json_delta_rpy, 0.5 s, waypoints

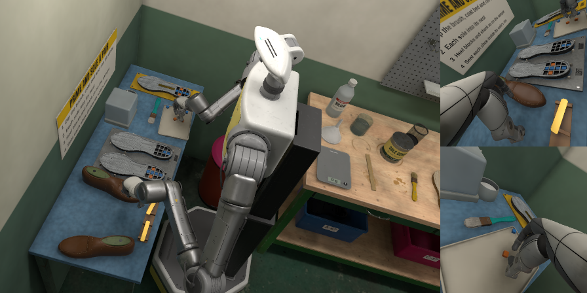R 351 -371 27, 0 0 -100, 63 -78 0, 4, tips 17 36 123, 19 66 124, 7 47 80, -11 44 71. L 393 173 103, -1 0 -100, -77 64 1, 45, tips 12 -9 132, 16 -93 134, 7 -47 80, -11 -43 71. Base. Camera 231 931 1439, -6 -64 -76, -95 -18 24

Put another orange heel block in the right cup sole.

{"right": {"position": {"x": 9.0, "y": -0.2, "z": -21.1}, "rotation": {"roll": 0.0, "pitch": 0.1, "yaw": 0.5}, "grip": 0.00, "thumb": {"thumb_x": 1.0, "thumb_y": 5.0, "thumb_z": 0.0}, "index": {"index_x": 0.0, "index_y": -3.0, "index_z": 0.0}, "middle": {"middle_x": 0.0, "middle_y": 0.1, "middle_z": 0.2}, "ring": {"ring_x": 0.0, "ring_y": 0.0, "ring_z": 0.1}}, "left": {"position": {"x": 0.0, "y": -0.2, "z": 0.1}, "thumb": {"thumb_x": 0.0, "thumb_y": 0.5, "thumb_z": 0.4}, "index": {"index_x": 0.0, "index_y": -0.1, "index_z": 0.0}, "middle": {"middle_x": 0.0, "middle_y": 0.0, "middle_z": 0.1}, "ring": {"ring_x": 0.0, "ring_y": 0.0, "ring_z": 0.1}}}
